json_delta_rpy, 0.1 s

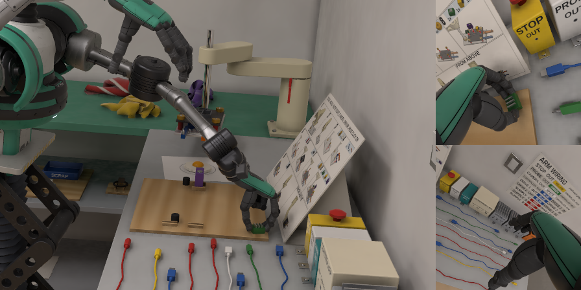R 393 -472 456, 0 0 -100, 100 0 0, 96, tips 15 -12 123, 21 106 124, 4 106 125, -13 107 122, -28 104 102. L 608 -83 26, 0 0 -100, -93 -38 0, 25, tips 15 -27 124, 24 -67 126, 6 -67 125, -10 -40 60, -21 -40 55. Base. Camera 566 -1638 713, -4 95 -31, 99 7 8

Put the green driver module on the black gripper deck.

{"left": {"position": {"x": 0.0, "y": 2.8, "z": 9.0}, "grip": 0.11}}
